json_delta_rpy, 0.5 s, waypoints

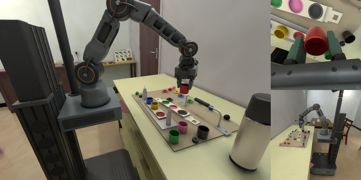R 516 -143 958, 12 8 -99, 58 -81 0, 45. Base. Camera 90 -632 1181, 28 89 -37, 95 -31 -4

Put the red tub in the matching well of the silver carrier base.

{"arm": {"position": {"x": -103.9, "y": 36.7, "z": -69.3}, "rotation": {"roll": -0.2, "pitch": 0.3, "yaw": 14.3}, "grip": 0.45}}
